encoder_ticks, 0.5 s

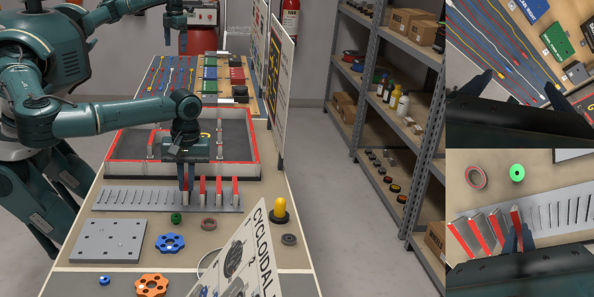R joints 78 65 -80 93 -95 90 -63, 474 -379 894, 0 0 -100, -100 0 0, 11. L joints 101 81 -81 103 -84 109 -122, 386 438 1037, 0 0 -100, 57 -82 0, 110. Torso joints 357. Base. Camera 532 -1289 1448, 3 89 -45, 100 -2 3
2939,2784,1139,3101,969,3067,1335,11,3195,2965,1123,3218,1094,3284,664,110,357,0,0,2048

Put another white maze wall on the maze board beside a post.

3029,2751,1149,3140,1010,3161,1409,0,3197,2964,1124,3216,1095,3287,664,110,355,0,0,2048
